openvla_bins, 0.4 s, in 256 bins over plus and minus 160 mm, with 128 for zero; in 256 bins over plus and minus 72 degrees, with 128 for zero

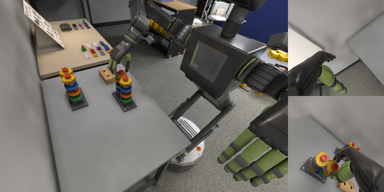R -108 -117 644, -7 70 71, -82 36 -44, 39, tips 15 20 125, 24 74 126, 6 73 125, -10 40 66, -22 39 60. L 203 103 278, -7 70 71, 84 -34 41, 96, tips 15 12 123, 21 -106 124, 4 -106 125, -13 -107 122, -28 -104 102. Base. Camera 565, 7 -70 -71

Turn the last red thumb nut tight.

129 127 129 131 89 90 103 128 128 128 128 128 128 128 128 128 128 128 128 128 128 128 128 128 128 128 128 128 255 128 128 128 128 128 128 128 128 128 128 128 128 128 128 128 128 128 128
